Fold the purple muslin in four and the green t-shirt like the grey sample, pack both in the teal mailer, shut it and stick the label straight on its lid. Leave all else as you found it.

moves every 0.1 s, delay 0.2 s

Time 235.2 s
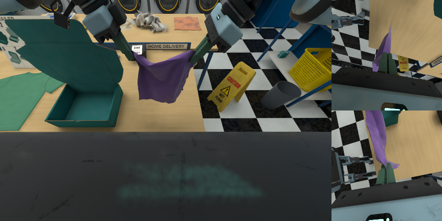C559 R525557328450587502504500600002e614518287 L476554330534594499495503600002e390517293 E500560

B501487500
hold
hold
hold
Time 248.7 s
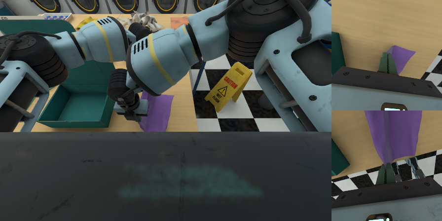C559 R473613304500600500600500491002e540520303 L479609363499600500600501495002e425543310 E500560

R496506499500503500500 L501502499500503500500
R497507499500503500500e499511502 L501502499500503500500
R498507499500503500500e503514504 L502502499500503500500
R499507500e501509502 L503503499499503500500
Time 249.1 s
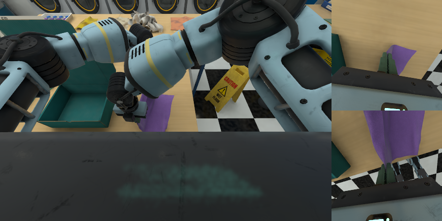C559 R471616304500600500599500488002e538522303 L479610362499600500600501491002e425543310 E500560

R500506500500502500500 L503503499
R501505499 L505502499500501500500
R503506499 L507504498
R506505499 L511505499
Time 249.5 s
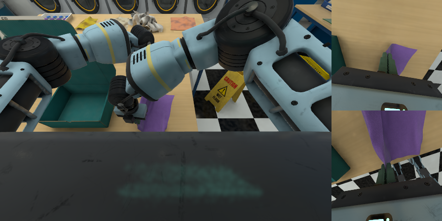C559 R471618304500600500599500484002e538526304 L480611362499600500599500488002e426544310 E500560

R508505499 L514505499
R510505499 L517505498
R511505499 L519505498
R513504499 L520506498
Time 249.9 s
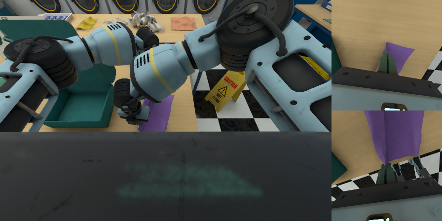C559 R474621303500600500599500484002e539527304 L486613361499600500599501488002e429545310 E500560

R513504499 L521507498
R513505499 L521507499
R512505500 L520508498
R511505499 L517508498
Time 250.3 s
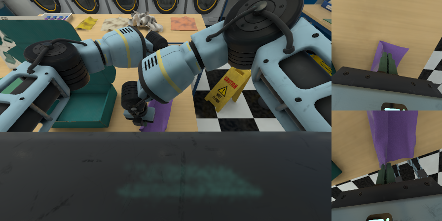C559 R480623303500600500599500484002e544526306 L495616360499600499599501488002e439547311 E500560

R510506499 L514508498
R508507499 L512508498
R507507499 L511509498
R507507499 L510509499
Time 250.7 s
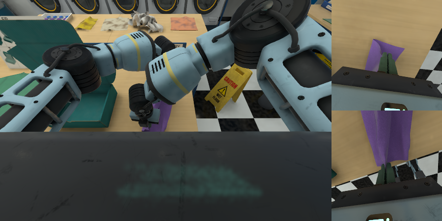C559 R484625303500600500599500484002e546526306 L501619359499600499599501488002e444549310 E500560

R506507499 L509509499
R506506499 L508509499
R506506499 L508510498
R505507500 L507510498
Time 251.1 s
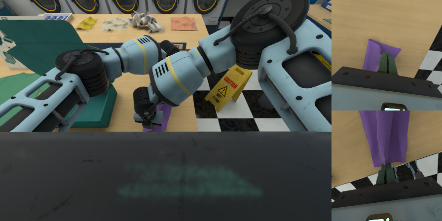C559 R487629302500600500599500484002e548528307 L506624359499600499599501488002e450552309 E500560

R504507500 L506509498
R504506500 L506508499
R504506499 L505509499
R503506499 L504509499
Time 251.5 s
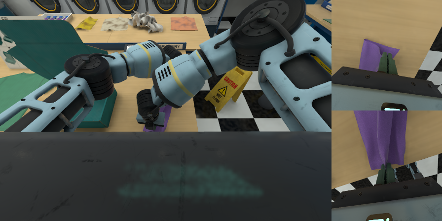C559 R489631302500600500599500484002e549529307 L509628358499600499599501488002e454555308 E500560

R503505499 L504508499
R503505499 L504507499
R503505499 L503507499
R502505500 L503507499
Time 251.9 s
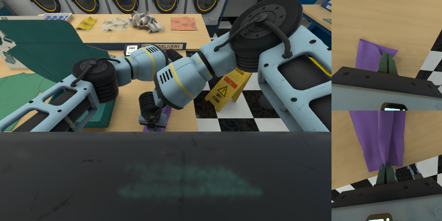C559 R490634301500600500599500484002e549530307 L510631357499600499599501488002e456557308 E500560

R502504500 L503506499
R502504500 L502506499
R502504500 L502506499
R501503500 L502506500
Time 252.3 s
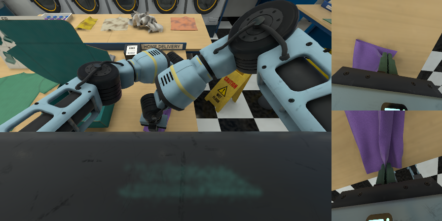C559 R491636301500600500599500484002e549531308 L512634357499600499599501488002e458558307 E500560

R501503500e503505501 L502505500
Re504505502
hold
hold
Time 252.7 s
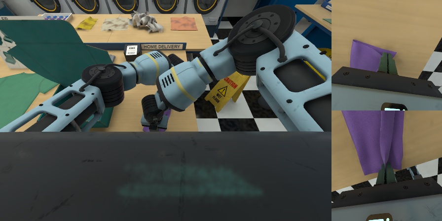C559 R492637301500600500599500484002e550533308 L512636357499600499599501488002e459560306 E500560

hold
hold
hold
hold
hold
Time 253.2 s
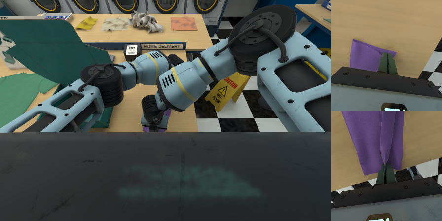C559 R492637301500600500599500484002e550533308 L512636356499600500599501488002e459560306 E500560

R501500499 L503500500
R502499499 L506501500
R503499500 L508501500
R502499500500500500514 L507501501500500500512
hold
L501500500
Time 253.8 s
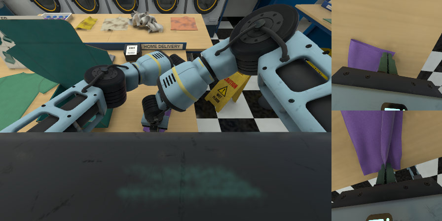C559 R492636301500600500599500484002e551532308 L514636356499600499599501488002e462560305 E500560

hold
hold
R501500500
hold
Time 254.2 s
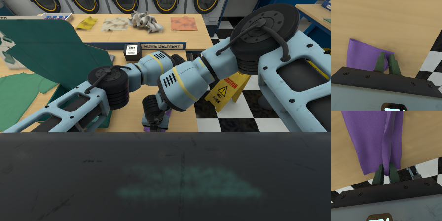C559 R492636301500600500599500484016e551532308 L516636357499600499599501488014e464560305 E500560

hold
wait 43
R502500499 L501500500
R504500499 L503500500
R507500499 L506500499
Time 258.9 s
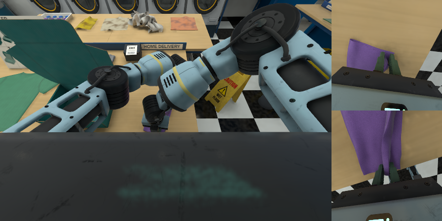C559 R493636300500600500599500484016e551532308 L515636357499600499599501488014e463560305 E500560

R510500498 L508500498
R512500497 L509500497
R513500497 L510500497
R513500497 L511500497
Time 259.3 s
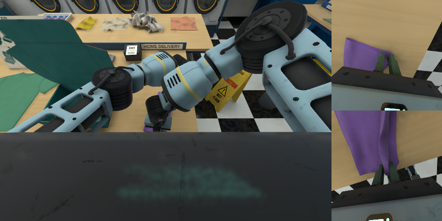C559 R497636299500600500599500484016e554531308 L519636356499600499599501488014e467561303 E500560

R514500497 L510500498
R514499497 L507499499
R513499497
L501500500
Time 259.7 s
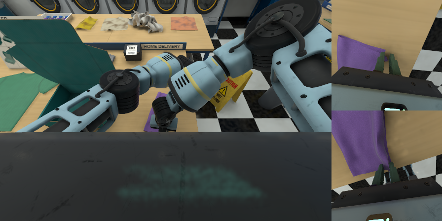C559 R502636298500600500599500484016e558530308 L522636355499600499599501488014e471561301 E500560

R502500499
hold
hold
R500498501500500501513 L500498500501500499515
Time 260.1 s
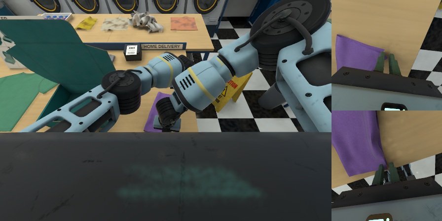C559 R505636297500600500599500484016e560529308 L523636355499600499599501488014e473561301 E500560

R501496501500499501512 L499496500501499499514
R501495500 L498495500500499499500
R501496500500499501500 L499496500499499499500
R501496500500498501500 L499496500500499499500
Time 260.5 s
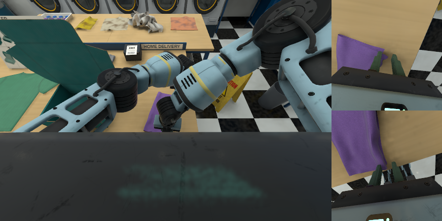C559 R505635298499600500599501485028e561529308 L523635355500600500599500489028e470560302 E500560

R501495500500498501497 L498495500500499499500
R501495500500499501500e502493499 L497495500500498499500
R501495500500499501500 L497494499500498498496
R502494500500498501500 L497494499500499498500
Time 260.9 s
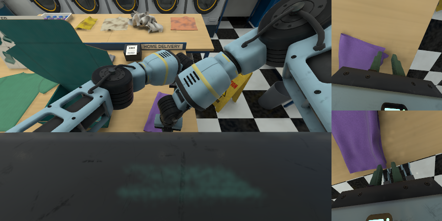C559 R505633298497600500599503487025e563526308 L522633355502600500600498491028e466559304 E500560

R502493500500498502497 L496493500500498498500
R502493500500498502500 L497493500
R502492500500498501500 L496493500500498498496
R502492500500498501500 L495492499500498498500
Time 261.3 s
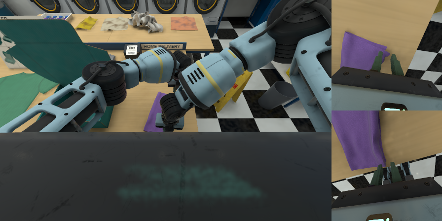C559 R506630297495600500599505490022e565524308 L520630355505600500600495493024e462557306 E500560

R503491500500497502500 L493491499500497498503
R504491500502494503500 L493490499500494497500
R504490501504490503504 L491490499500490495504
R504489502505488502500 L488489498500488495500e472491504
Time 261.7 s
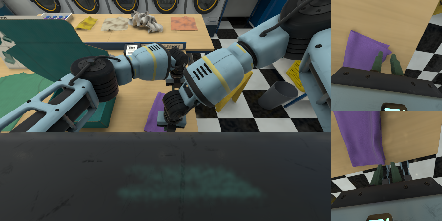C559 R507626297493600500600508494022e568522307 L518626354508600501600492497023e456555308 E500560

R505488503505488502505 L485488498500488495503e469490503
R506487504506488503500 L483488498500488494500e466491502
R507487503506487504504 L481488497500487494504e463494501
R507486504506486503500e520492495 L479485496501486494500e462493499
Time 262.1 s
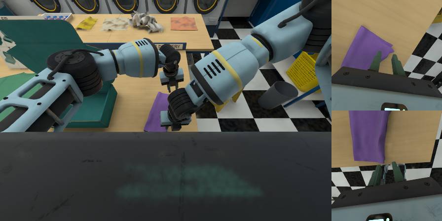C559 R509622299488599506599511512029e572517306 L513621354515599503598485515029e444552310 E500560

R508486505506486503503e526498495 L477486495501486494503e461493497
R507485506506486503500e525496494 L477486495500486494500e463493495
R506487506505487503500e519493493 L479487495500487494500e467494494
R503492504503492502500e510492495 L488491497500492496500
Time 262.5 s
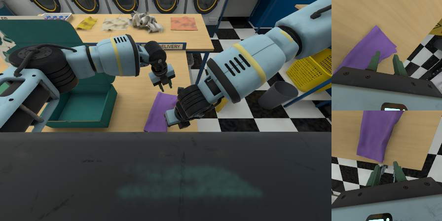C559 R513615300481597512593514534036e581514303 L503615352523597508591476534036e427549310 E500560

R502498501501497501500e504498498
R501500500
L500500500500500500500
L500499500
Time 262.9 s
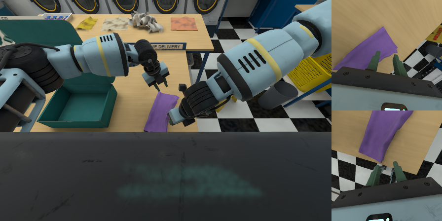C559 R514613302477596514589515544036e586512301 L499613351526596511586472543036e418547308 E500560

hold
hold
hold
R502495503503494501504e512503498 L492495498500494497504
R503489505505488503508e523506495 L484489495501488495508
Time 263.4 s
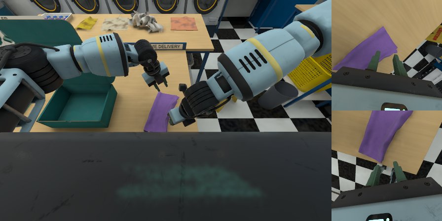C559 R514612302477596514589515544036e586512301 L499612351527596511586471543036e418547308 E500560

R503487506506485504500 L483487494501485494500
R503489506507485503503 L488489493500485493503
R502490508508485501500 L492490493500486493500
R501492509510485499504e511503497 L494491492500488494504
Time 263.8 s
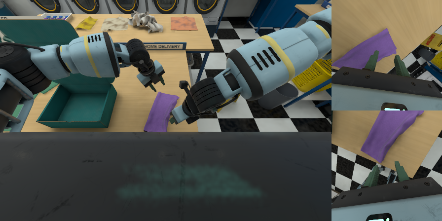C559 R515609303472595516581514557044e593513299 L494609349530594516577466555044e410546306 E500560

R501492509511485498500 L496492492499488494500
R502493509511486497503 L496492491499488493503
R501492510511486497500 L496492490499489493500
R500493510510487497503 L496494490499490494503
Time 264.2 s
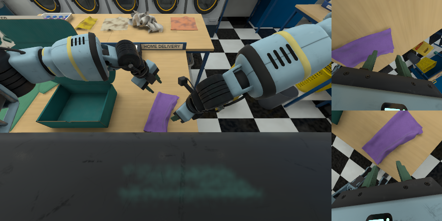C559 R516604307468592524564502577055e597511297 L491604345537590522558459570054e400545301 E500560

R500494511510487498500e504498497 L498494490499490495500
R500495511510487498500e508506499 L498494490499490495500
R501495510509488498500e507504499 L498495490500491495500e490500494
R501497509508489497505 L497499489499491495505
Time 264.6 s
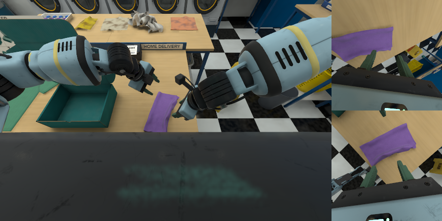C559 R516602313466589531547487587057e599511296 L489601341541587528543455579057e395546299 E500560

R499491511509490498500 L499491492500492495500
R500498509507491498500e504503499 L498499490499492496500
R500497509507491498500e506504499 L499497491500493496500
R500497509507491499503 L500496492500494496503
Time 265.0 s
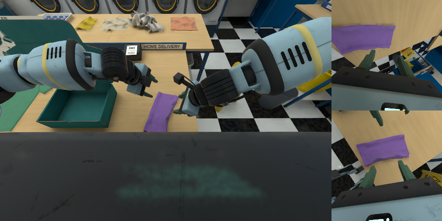C559 R516599316465586536533475591062e600510295 L488599337543585532530454583062e392546297 E500560

R500498508506492499500e506506499 L499498492499494497500
R500497508506493499500e508508499 L499498492499494497500
R500497507506494499500e506506499 L499498492500494497500
R500498506505494498503e502504500 L499498494500495497503
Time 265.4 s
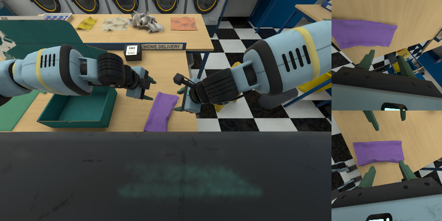C559 R516599320462584539520466592065e602512295 L488598334544582536519453586065e390547295 E500560

R499498507505494498500e503503500 L500498494500496497500
R499499506504494499500e503506500 L500500493499496498500
R500497506504494499500e504501498 L500497495500495498500
R501500505504495499500e502500499 L500500494500496498500
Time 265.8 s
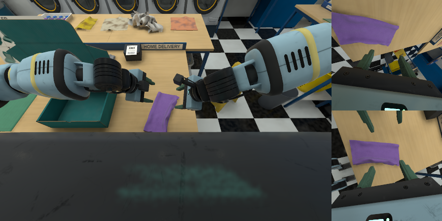C559 R516598323460581542510458590068e604514294 L487598330545581538510453588068e388549293 E500560

R500499504 L500499497500498498500
hold
L500499500
hold
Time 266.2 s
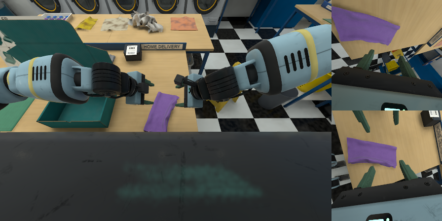C559 R516597325458580544503453588068e605515294 L487597328545579541503453588068e387550293 E500560

B499500500
B491503500
B476507500
B462511500
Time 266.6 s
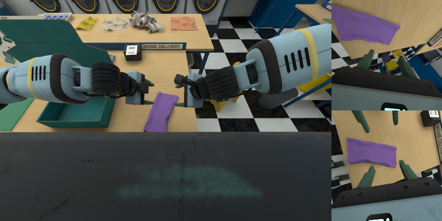C559 R516597325458580544503453588068e605515294 L487597328545579541504453588068e387550293 E500560

B455512500
B458511500
B469508500
B486504500
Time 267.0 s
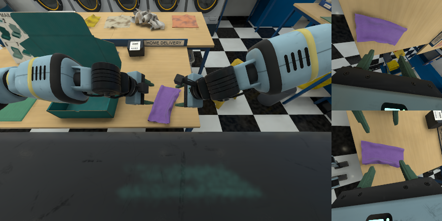C559 R516597325458579544503453588068e606515298 L488597328545579541503453588068e388550296 E500560

hold
hold
hold
hold
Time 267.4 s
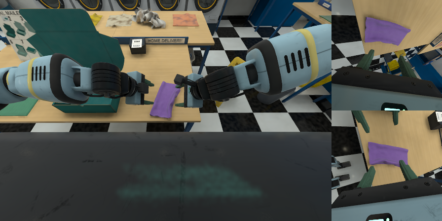C559 R516597325458580544504453588068e605515294 L487597328545579541503453588068e387550292 E500560

hold
hold
hold
R500500500
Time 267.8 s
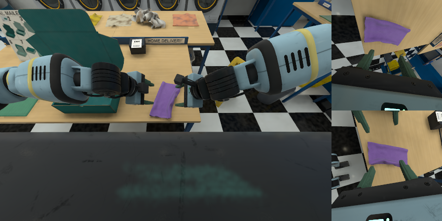C559 R516597325458580544503453588068e605515294 L487597328545579541504453588068e387550293 E500560

hold
R500501500
R499508500499500500500e514535504 L500508500499500500500e500522499
R499518499e526575507 L501519499e501550500
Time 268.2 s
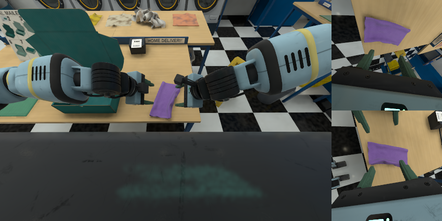C559 R516597325458580544503453588068e605515294 L487597328545579541504453588068e387550293 E500560

R501526500498500500500e526596506 L501527499498500500500e502566500
R501525501e518594502 L501525500e504564500
R500521501502500501500e511585498 L500521500501500500500e505557499
R500517500e504576497 L500518500e506550499
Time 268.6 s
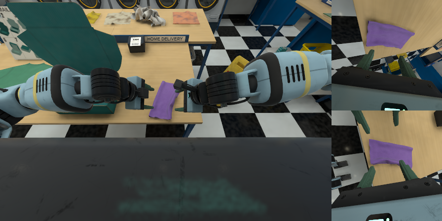C559 R516598319458581541503456590068e612533291 L487598323545580539504455589068e387560287 E500560

R500510501e500566498 L500511501502500500500e507543501
R500502502502500500500e496548498 Le507530502
Re496526498 L500499501
hold
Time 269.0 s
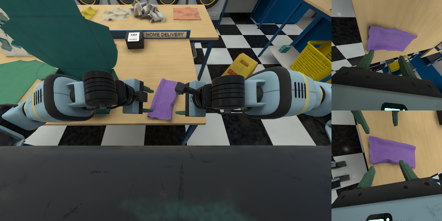C559 R516594314458580543503454589068e615556285 L487594317545580540504453588068e390572282 E500560

hold
hold
R496506497 L499507496500500500504
R493512493500500501503 L498512491501500499507
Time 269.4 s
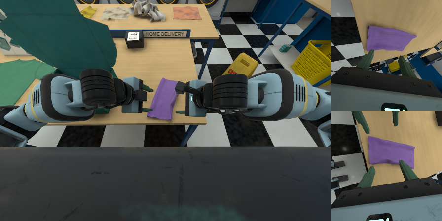C559 R516593314458580544503453588068e614562284 L487593317545579541504453588068e391574282 E500560

R490517490501500501500 L497517488
R489519489501500501500 L497520487501500499505
R488522489501499502500 L498523486
R488525489501499502500 L497525486501500498504
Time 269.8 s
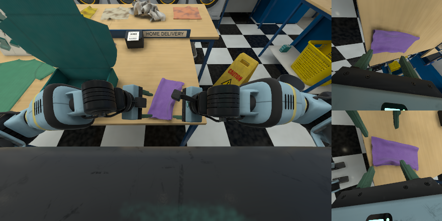C559 R512600310457579545504452588071e611567284 L486600313546578541503452587080e388578277 E500560

R489527492502499501500 L498527489501501498500
R491526495502499501500 L499526494501501499500
R494524498 L499524498
R496521500e497509496 L500521500
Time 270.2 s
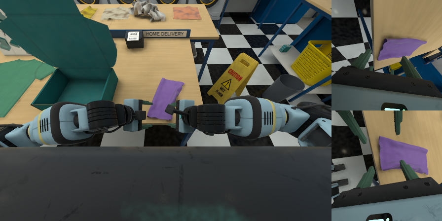C559 R507611307455577546503450587071e608576281 L485611308548577542503450587084e385583269 E500560

R497517501 L500518500
R498513501 L500514501
R499511501 L500510501
R500508501 L500507501
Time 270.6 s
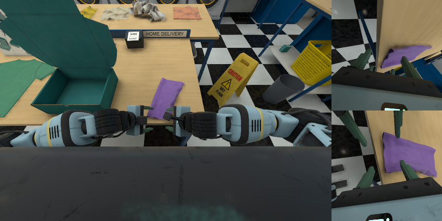C559 R506618307455576546503450587071e607579280 L485618308548577542503450587084e385586267 E500560

L500504501
R500501501
hold
hold
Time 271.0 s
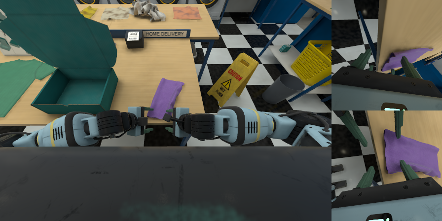C559 R506621308455576546503450587071e607581279 L485621309548577542503450587084e385587266 E500560

hold
L501501500
R500501500
L500502500
L499502500
R500501500 L499502500
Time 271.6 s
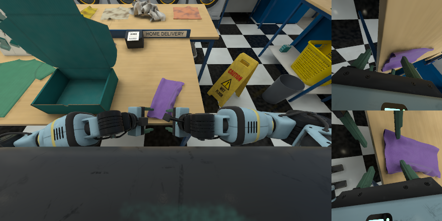C559 R506621308455576546503450587071e607581279 L486621309548577542503450587084e385587266 E500560

L500502500
R500501500 L500502500
R500501499 L500502500
R500501498 L500502498
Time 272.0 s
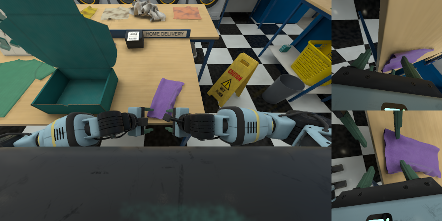C559 R506621308455576546503450587071e607581279 L485622309548577542503450587084e385587265 E500560

R500501497 L500502496
R500501496 L499501495
R499501494 L499501493
R499501493 L499502492
